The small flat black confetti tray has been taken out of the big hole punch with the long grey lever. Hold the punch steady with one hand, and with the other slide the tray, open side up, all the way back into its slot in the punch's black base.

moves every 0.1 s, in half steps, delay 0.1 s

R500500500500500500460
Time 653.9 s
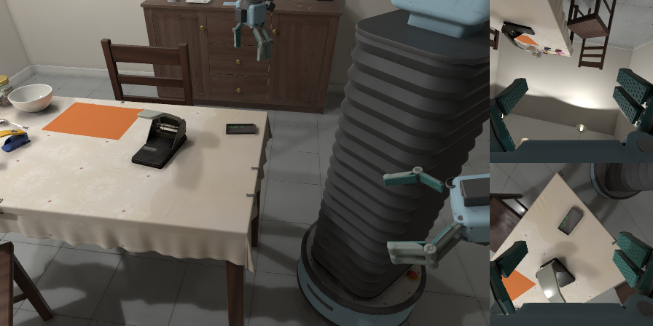C539 R507601507500600500559500419120e537527556 L554600337412538528478518404120e644579366

R496504499500506502500e514548505
R491508496500514502500
R488514493499522504500
R490520492498530509500
R492522494497534511500
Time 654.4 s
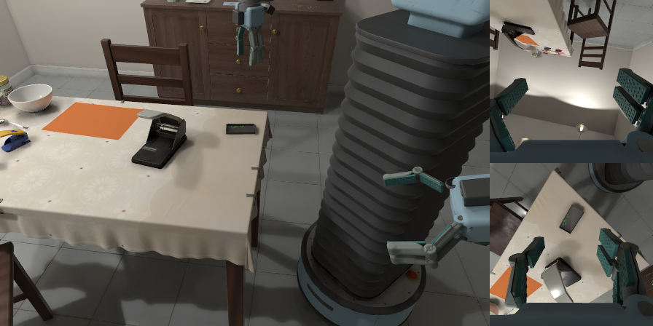C539 R505604506497600499547501412080e540542555 L554600337412538528478518404120e644579366

R494520493495536514500
R497518495493536514500
R497518495492534517500
R497518495492532517500
R494518493490532517500
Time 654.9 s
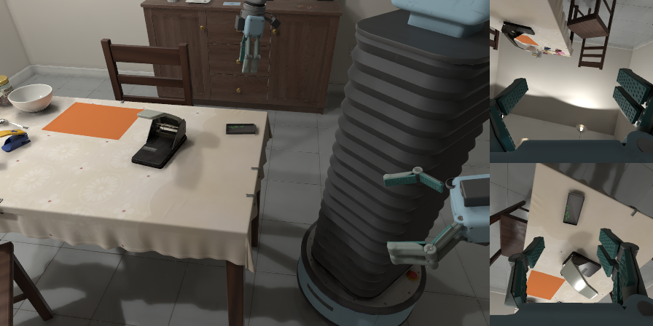C539 R504609505483599497518500402080e541538557 L554600336412538528478518404120e644579366

R494518493492528517500
R495516495493522514500
R497510497496514509500
hold
R500500500500502502500
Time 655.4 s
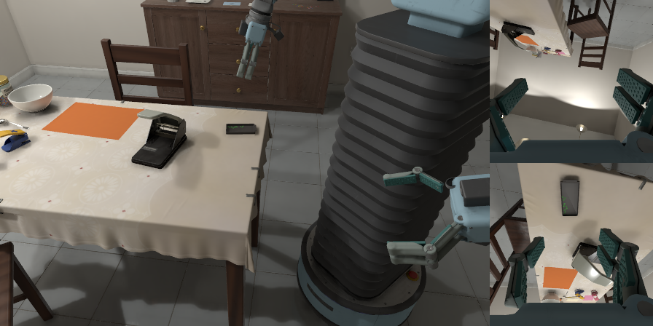C539 R503613504473596496501496400080e544542558 L554600337412538528478518404120e644579366

R500500500
hold
hold
hold
R500504500 L500502500
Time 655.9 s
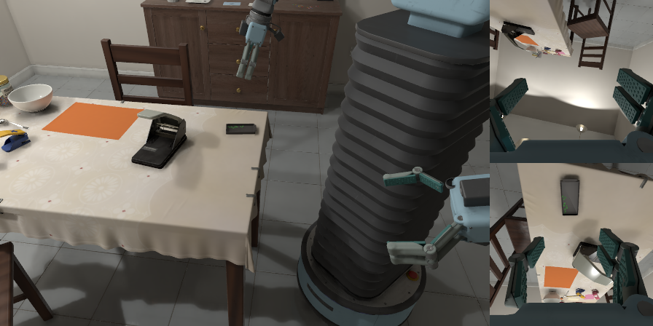C539 R502613504472596497500497400080e544543558 L554600337412538528478518404120e644579366

R500514500e498510500 L500512500e500514500
R500526500e496520501 L500526500e500528500
R500540500e498538500 L500542500e502542500
R500548498e506560499 L500548500e500546500
R500556498e510574498 L500556500e499548502
